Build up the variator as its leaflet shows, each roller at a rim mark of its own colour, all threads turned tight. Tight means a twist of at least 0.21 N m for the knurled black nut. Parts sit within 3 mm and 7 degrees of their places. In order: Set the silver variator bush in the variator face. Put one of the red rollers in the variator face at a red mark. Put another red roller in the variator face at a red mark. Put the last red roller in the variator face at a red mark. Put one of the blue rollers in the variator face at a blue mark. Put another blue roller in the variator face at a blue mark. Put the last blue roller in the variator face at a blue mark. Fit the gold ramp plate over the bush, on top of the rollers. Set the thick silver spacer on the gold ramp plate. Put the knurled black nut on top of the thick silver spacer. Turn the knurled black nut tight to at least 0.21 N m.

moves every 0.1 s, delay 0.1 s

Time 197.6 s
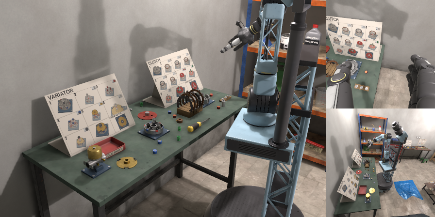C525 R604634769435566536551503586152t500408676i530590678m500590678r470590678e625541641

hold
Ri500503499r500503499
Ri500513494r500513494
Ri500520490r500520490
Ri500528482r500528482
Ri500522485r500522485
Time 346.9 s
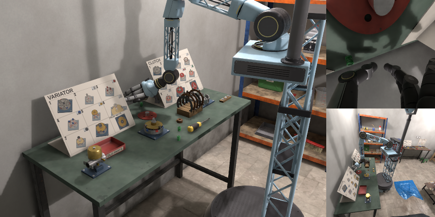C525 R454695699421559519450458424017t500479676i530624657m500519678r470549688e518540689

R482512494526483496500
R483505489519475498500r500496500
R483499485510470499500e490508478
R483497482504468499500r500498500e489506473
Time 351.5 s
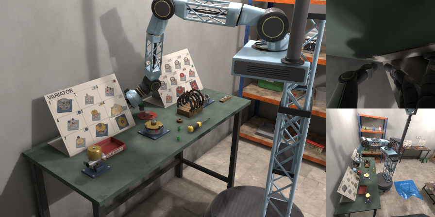C525 R429702669423556470529489405017t500479676i530625657m500519678r470541688e502554660

hold
R501502501
R501501502i500502498
R501501503501500500500
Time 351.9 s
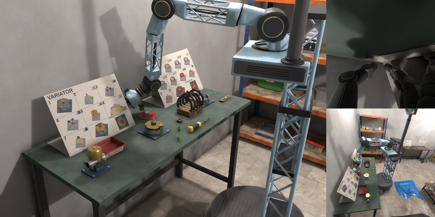C525 R429703670423556470529490405017t500479676i530626656m500519678r470541688e502554659

R502500505i500502498
R503500507i500502498
R505500509501501501500i500502498
R506499510502502501500i500502498
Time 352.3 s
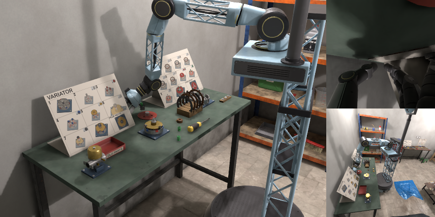C525 R430703672423556471529490405017t500479676i530627655m500519678r470541688e502554660

R507499510502502500500i500502498
R508499511502502500500i500502498
R509499511502502500500i500502498
R509499510502503500500i500502498
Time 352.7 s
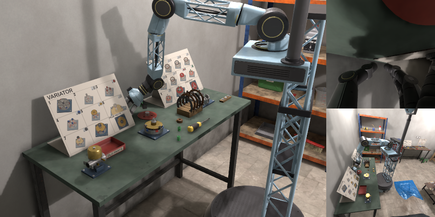C525 R433702676422557474526492404017t500479676i530629653m500519678r470541688e502554661

R508498509i500502498
R507499507501502499500i500500499
R506500506501502499500i500499501
R504500503i500497503
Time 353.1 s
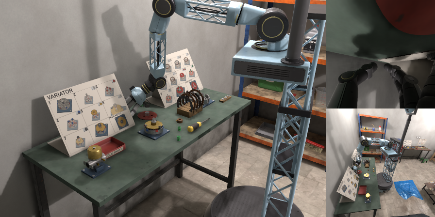C525 R436702680422558478522493403017t500479676i530630652m500519678r470541688e503552662

Ri500497503
Ri500495505
Ri500494505
Ri500495505
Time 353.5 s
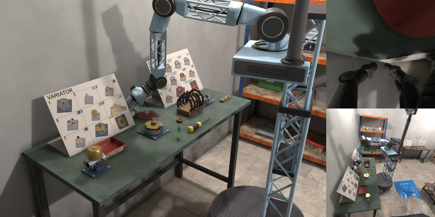C525 R437702680422558478522493403017t500479676i530627654m500519678r470541688e503552662

Ri500495505
Ri500497503
Ri500499500
Ri500502498
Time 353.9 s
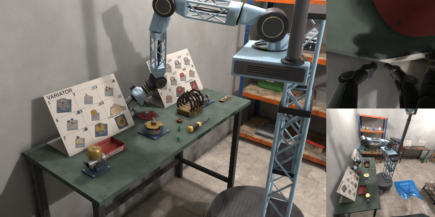C525 R437702680422558478522493403017t500479676i530624658m500519678r470541688e503552662

Ri500502498
hold
hold
hold
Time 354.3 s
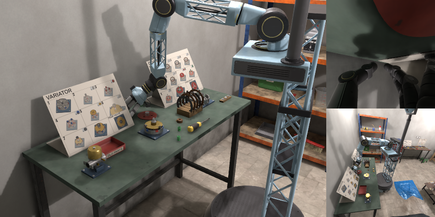C525 R437702680422558478522493403017t500479676i530623658m500519678r470541688e503552662

hold
hold
R501497499
R502494497
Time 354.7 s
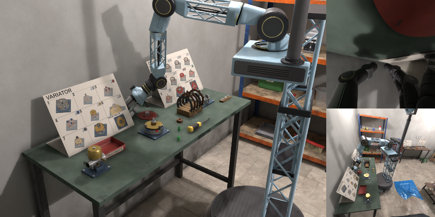C525 R437702680422558479522493403017t500479676i530623658m500519678r470541688e503552662

R499494495i500502498
R497496494
R495499494
R495501495
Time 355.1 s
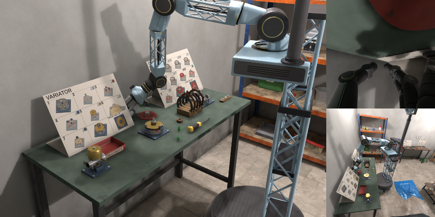C525 R437700678421558479522494403017t500479676i530622659m500519678r470541688e503550661

R497503497i500502498
R498504499
R498505501
R497504503
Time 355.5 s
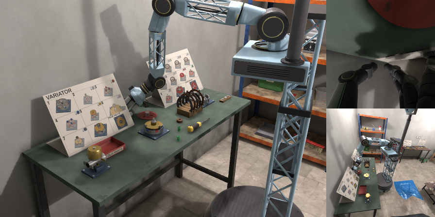C525 R435701677422558478522493403017t500479676i530622659m500519678r470541688e503551660

Ri500502498
Ri500502498
Ri500502498
hold
Ri500502498
R500502501i500502498
R501502501i500502498
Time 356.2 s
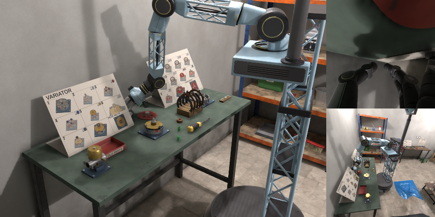C525 R434702678422558478522493403017t500479676i530625657m500519678r470541688e503552661

R502502503i500502498
R504501504i500502498
R506501506
R507501507502501501500i500502498
R507501507
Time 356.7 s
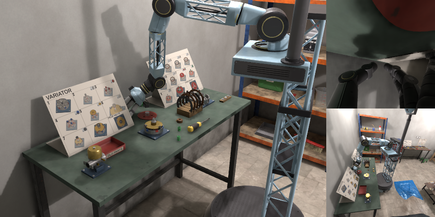C525 R436702679422558478521492403017t500479676i530625656m500519678r470541688e503552662

R507501507i500502498
R507501508502500500500i500502498
R508501508
R508500507502501500500i500502498
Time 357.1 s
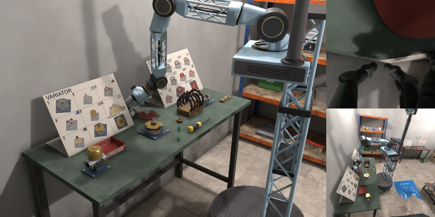C525 R438702682421558480520493402017t500479676i530627655m500519678r470541688e503552663

R508500507i500502498
R508500507502501500500i500502498
R508501506i500502498
R508501505i500502498
